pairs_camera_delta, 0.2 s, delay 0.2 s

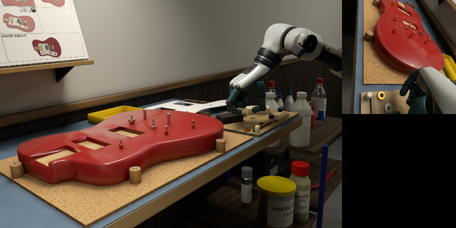R 200 4 858, 4 97 24, -97 9 -22, 17, tips 17 24 106, 17 68 107, 6 44 74, -10 40 66, -21 39 59. Base. Camera 258, -4 -97 -24

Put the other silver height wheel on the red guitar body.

position x=+0 y=+7 z=+1 rotation rx=-0.3 ry=-5.0 rz=-1.2 grip=-6 thumb thumb_x=+1 thumb_y=+5 thumb_z=-1 index index_x=+1 index_y=-6 index_z=-1 middle middle_x=+0 middle_y=+0 middle_z=-1 ring ring_x=+0 ring_y=+0 ring_z=-1 little little_x=+0 little_y=+0 little_z=-1 | base forward=+0 left=+0 turn_left=+0.0
